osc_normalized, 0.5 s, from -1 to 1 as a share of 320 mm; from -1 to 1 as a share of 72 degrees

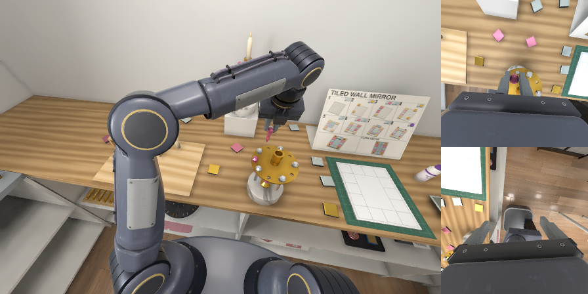R 118 -485 1192, 0 0 -100, -98 -21 0, 110. L 462 -99 1150, 26 1 -97, 3 -100 0, 19. Base. Head 8 49. Camera 48 8 1504, 65 9 -75, 14 -99 0

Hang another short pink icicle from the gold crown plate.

[0.000, 0.000, 0.000, 0.000, 0.000, 0.000, -1.00, -0.004, -0.026, -0.041, 0.005, 0.004, -0.019, 0.74, 0.000, 0.000, 0.000, 0.000, 0.000]
